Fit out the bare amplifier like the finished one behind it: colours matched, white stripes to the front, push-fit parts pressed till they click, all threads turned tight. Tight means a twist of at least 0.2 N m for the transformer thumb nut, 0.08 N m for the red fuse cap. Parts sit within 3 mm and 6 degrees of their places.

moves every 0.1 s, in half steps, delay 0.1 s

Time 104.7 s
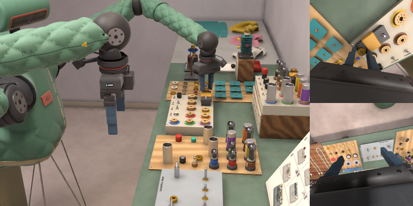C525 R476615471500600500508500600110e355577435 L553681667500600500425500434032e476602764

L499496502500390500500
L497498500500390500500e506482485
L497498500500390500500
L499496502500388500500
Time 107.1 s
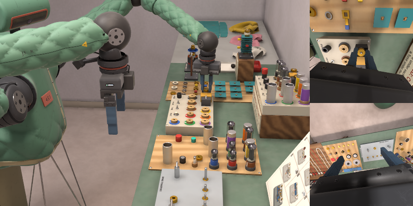C525 R476615471500600500508500600110e355577435 L554681667500600500585500448022e475592760

L496496502500614500500
L494496501500616500500
L494496501500616500500e512526501
L494496501500614500500
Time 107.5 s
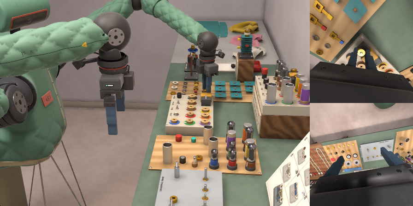C525 R476615471500600500508500600110e355577435 L554681666500600500522500402022e475597762

L493496503500616500500e510522500
L495496504500616500500
L495496504502616501500e510522500
L495496504502614501500
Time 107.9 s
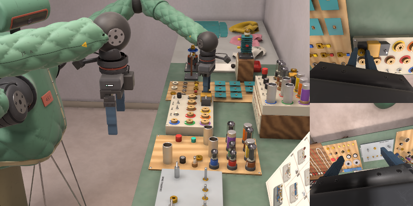C525 R475615471500600500508500600110e355577435 L554681666501600500445500416022e476602764

L495496504502616501500e510516497
L495496504502616501500
L497496505502616501500
L495496507502616501500e510518497
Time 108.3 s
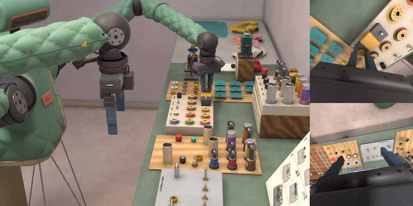C525 R475615471500600500508500600110e355577435 L554681666500600500402500481022e476605765

L497496505500616500500e508512496
L497496505500614500500
L498496506500616500500
L498496506500614500500e510518497
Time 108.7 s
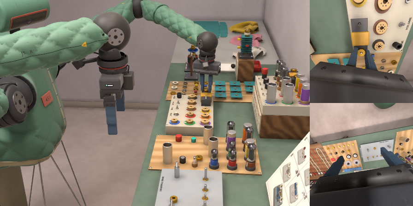C525 R475615471500600500508500600110e355577435 L553681666500600499418500557022e476609766

L498496506501614498500
L499496504501616498500e509512494
L499496504500616500500
L499496504500618500500
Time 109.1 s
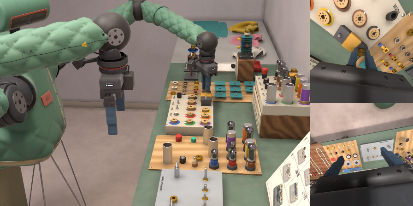C525 R475615471500600500508500600110e355577435 L553681666500600499483501598022e477611766

L499496504501620498500e509512494
L499496504501596498500
L498496503500554500500
hold
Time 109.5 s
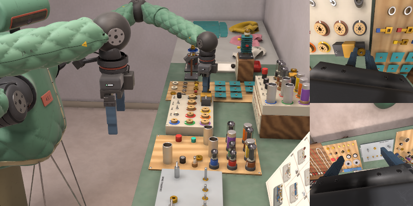C525 R475615471500600500508500600110e355577435 L553681666500600500542500591024e477613767

L498496503500506500500
hold
hold
L499496502501532498500
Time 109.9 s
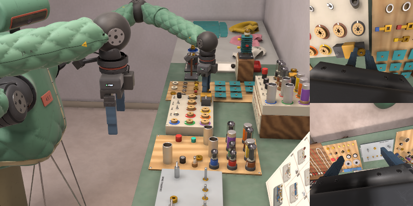C525 R476615471500600500508500600110e355577435 L553681666500600499544501590023e477613767

L499496502501558498500
L499496502500550500500
hold
hold
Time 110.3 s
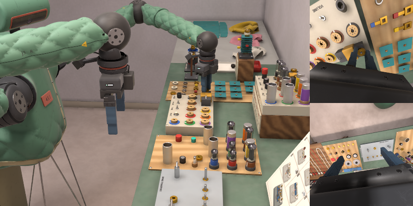C525 R476615471500600500508500600110e355577435 L553681666500600500568500574022e477614767

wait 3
L499496502
hold
hold
L499496502500510500500
L498496499500522500500e510528497
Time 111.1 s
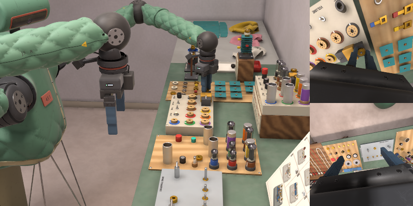C525 R476615471500600500508500600110e355577435 L553681666500600500570500572022e477615767

L499496502500524500500e512556501
hold
hold
hold
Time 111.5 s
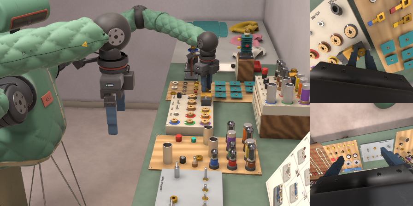C525 R476615471500600500508500600110e355577435 L553681666500600500575500566022e478621768

hold
L499496502500504500512
hold
hold
hold
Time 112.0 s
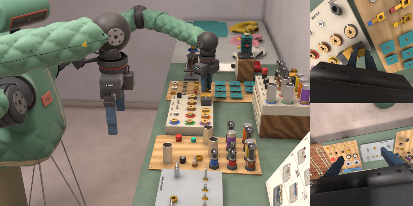C525 R476615471500600500508500600110e355577435 L554681666500600500576500565034e478621768

L497488500
L496468495
L494452481498496499500
L489452450498486499500
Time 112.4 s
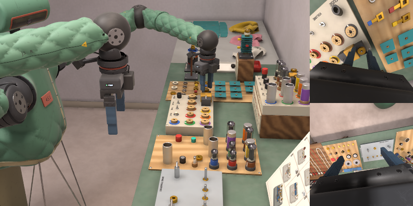C525 R476615471500600500508500600110e355577435 L553677665500600500576500564034e478619767

L484462420500476500500
L481476400502472501500
L480486397500470500500
L478492393498470499500e553482422
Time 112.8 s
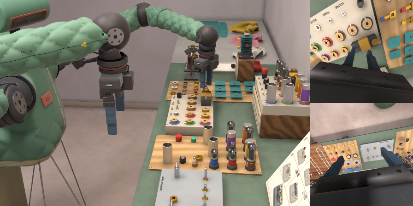C525 R476615471500600500508500600110e355577435 L551670649500600500565500576034e487616756

L478496393498468499500
L476496392500468500500
L479496396500470500500
L480496394498470499500e545484409
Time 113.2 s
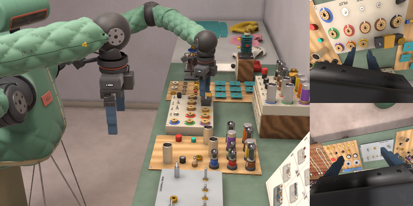C525 R475615471500600500508500600110e355577436 L546670626500600501546500589034e497612740

L479496392498470499500
L479494396498470499500
L478494393498468499500
L480496394500468500500e533488398
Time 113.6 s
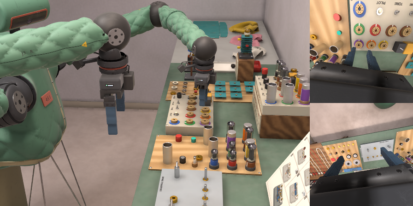C525 R476615471500600500508500600110e355576436 L543670604500600500526500597034e504608722

L478496393499470502500e530486396
L479496396498470499500
L478498393498470499500
L478502393498470499500
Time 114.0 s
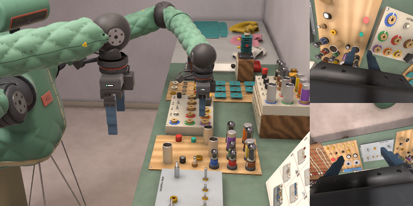C525 R475615471500600500508500600110e355576436 L539669582500600500504500600034e510605702

L480508397498470499500e516500391
L480516404498472499500e513504396
L484524422500476500500e510512414
L489530450
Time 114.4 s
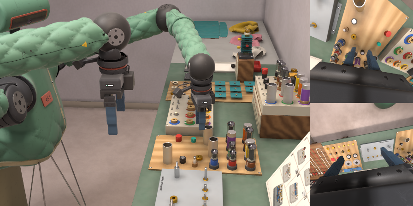C525 R476615471500600500508500600110e355576436 L535672561500600500483500599034e512605683

L494528478498494499500
L497518498
L498508503
L499500502500500500500
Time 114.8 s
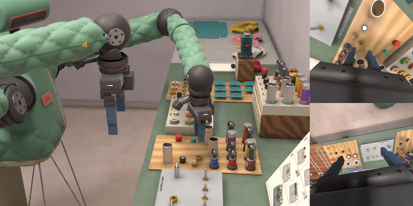C525 R476615471500600500508500600110e355576436 L535678556500600500479500598034e513607680

hold
hold
hold
hold
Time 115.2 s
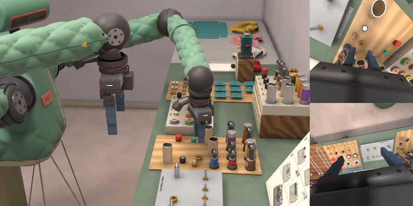C525 R475615471500600500508500600110e355576436 L534678555500600500479500598034e513607680

hold
L498496506
hold
hold
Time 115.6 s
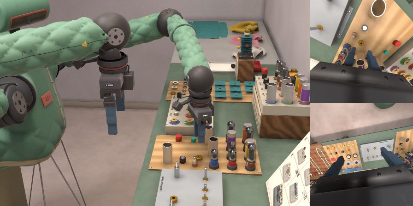C525 R475615471500600500508500600110e355576436 L535678556500600500479500598034e513607680

hold
L497526500
L498554499
L498578499
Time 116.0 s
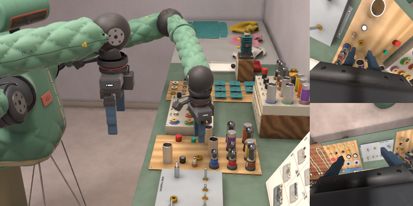C525 R475615471500600500508500600110e355576436 L534681556500600500479500598034e514610680

L499580502
L498566503e508540486
L499538502e505526486
L499516502e503514490
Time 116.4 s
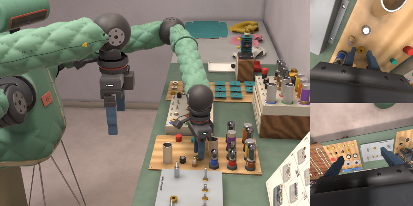C525 R476615471500600500508500600110e355576436 L535696556500600500479500598034e515617679

hold
hold
hold
hold
hold
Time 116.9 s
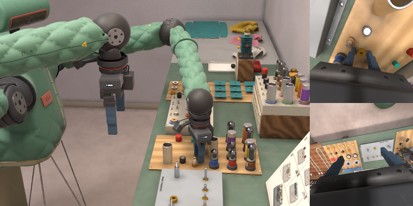C525 R476615471500600500508500600110e355576436 L535698556500600500479500598034e515617678

L497496500
hold
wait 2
L499498502500500500466
hold
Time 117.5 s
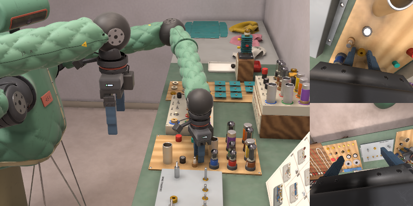C525 R475615471500600500508500600110e355576436 L535698556500600500479500598032e515617678

hold
hold
L498480503
L498450506500498500500
L502422518498496499500
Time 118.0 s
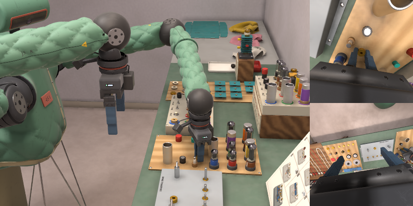C525 R476615471500600500508500600110e355576436 L535696556500600500479500598022e515615679

L505410538500490500500
L510408561500484500500
L513422581500480500500e485460563
L516440595499476502500
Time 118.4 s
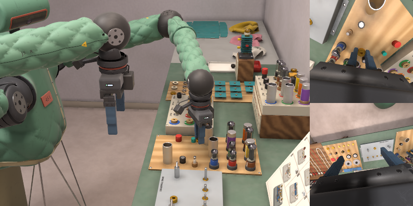C525 R475615471500600500508500600110e355576436 L536679564501600500471500596022e512606690

L517454603500474500500
L518466606500472500500
L518474609500472500500
L518482612502470501500e475494583
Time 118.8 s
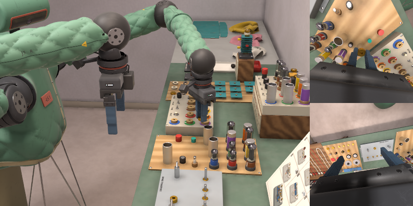C525 R476615471500600500508500600110e355576436 L540670585501600500453501588022e507602710

L518488612502470501500e473496579
L518492609500472500500e471500578
L520492613500472500500
L518492612500472500500
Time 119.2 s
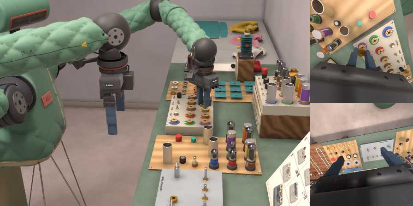C525 R475615471500600500508500600110e355577436 L544668607500600500436500577022e499601729

L518494609500472500500
L520496610500470500500e464508570
L518500612500470500500e463510569
L518508609500472500500e463512565
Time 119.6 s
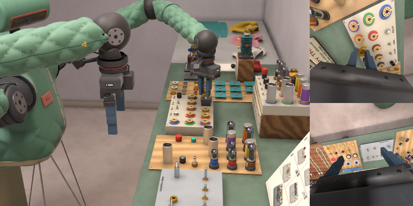C525 R476615471500600500508500600110e355577435 L548668630500600499422500562022e491603745

L515520599500476500500
L512528575500480500500
L507534542
L502528514503496500500
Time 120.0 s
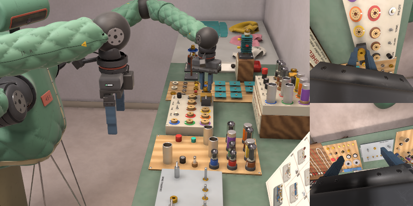C525 R475615471500600500508500600110e355577435 L551673647500600499413500549022e485607756

L498518503
L497508500
hold
hold
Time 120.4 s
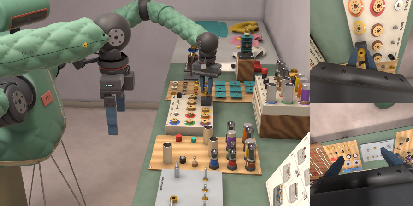C525 R476615471500600500508500600110e355577435 L551677648500600501412500548022e485608756

hold
hold
L497500500
L497502500
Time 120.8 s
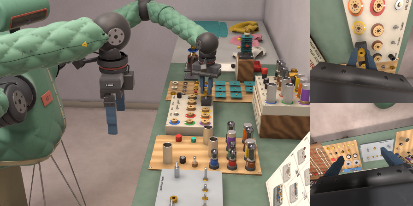C525 R476615471500600500508500600110e355577435 L551677648500600500412500548022e485608756

L497508500
L499512502
L499516502
L499518502
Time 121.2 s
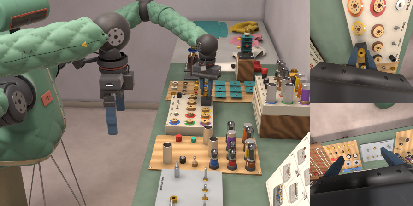C525 R475615471500600500508500600110e355576435 L551678648500600500412500548022e486609755

L499520502
hold
hold
L499504504
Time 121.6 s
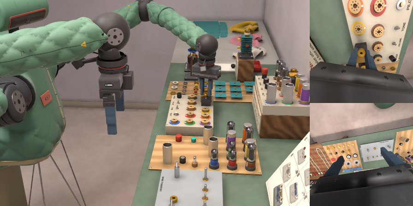C525 R475615471500600500508500600110e355576435 L551678648500600501412500548022e486609755

L499490504e501494496
L499486502
L497488500
L494500501
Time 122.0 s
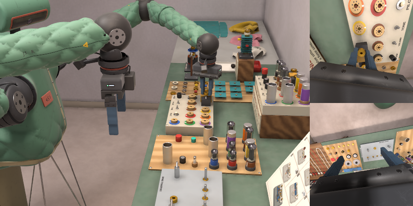C525 R476615471500600500508500600110e355577436 L551677648500600500412500548022e486608755

L496510502
L498516503
L500518503
L499518504
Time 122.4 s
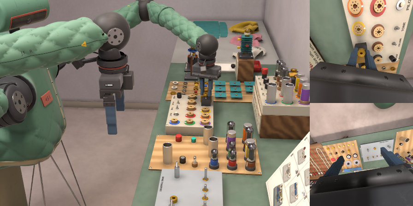C525 R475615471500600500508500600110e355577435 L551678648500600500412500548022e486609755

hold
hold
L499502504
L499488504
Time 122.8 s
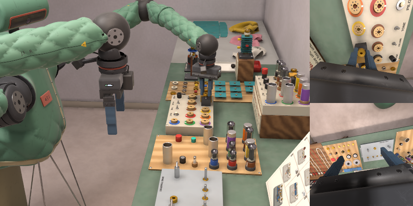C525 R475615471500600500508500600110e355576436 L551678648500600500412500548022e486609755

L500486503
L497490500
L497500500
L497510500
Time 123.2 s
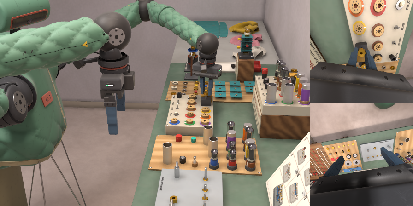C525 R475615471500600500508500600110e355577435 L551678648500600500412500548022e486609755

L499516502
L499518502
L498518503
hold
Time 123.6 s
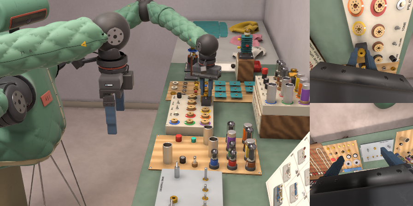C525 R475615471500600500508500600110e355576435 L551679648501600501412500548022e486609755

hold
L498502503e505500493
L498488503e503492492
L498486503
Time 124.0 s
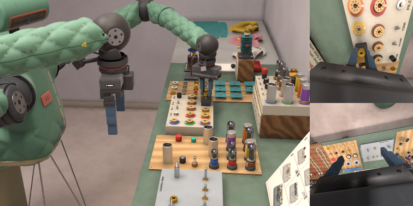C525 R476615471500600500508500600110e355576436 L551678648500600500412500548022e486609755

L494488501
L493502500
L494510501
L498518503
